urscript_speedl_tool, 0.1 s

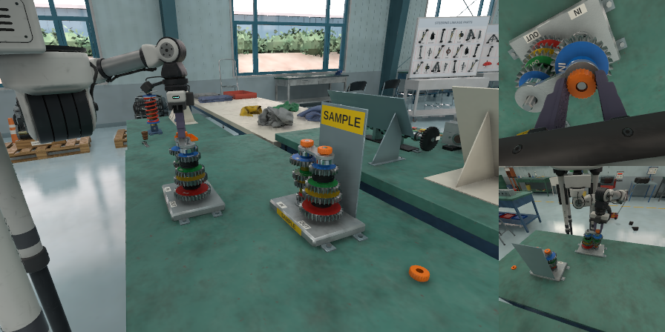R -206 183 805, 1 100 0, -18 1 98, 32. Base. Camera 389, -1 35 94, 100 3 0

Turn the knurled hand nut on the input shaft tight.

speedl(in_tool([0.000, 0.000, 0.000, 0.00, -0.02, 0.01]), a=5)
rq_move(155)
set_base([0.000, 0.000, 0.00])
